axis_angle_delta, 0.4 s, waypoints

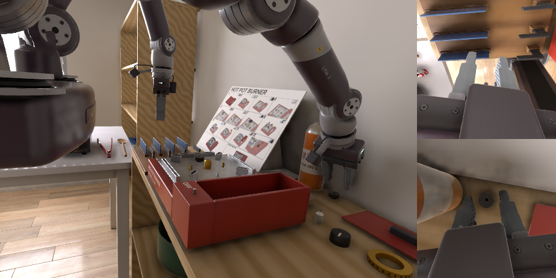R 703 -111 52, 44 17 -88, 34 -94 0, 36. L 349 301 151, -1 0 -100, -26 -97 0, 30. Base. Camera 158 -492 262, 41 88 -22, 91 -41 7

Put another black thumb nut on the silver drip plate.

right position: 0.1 0.3 -3.4
left position: 0.0 0.0 0.0; rotation: 0.63 -0.77 0.01 0.1
base: 0.0 0.0 0.0
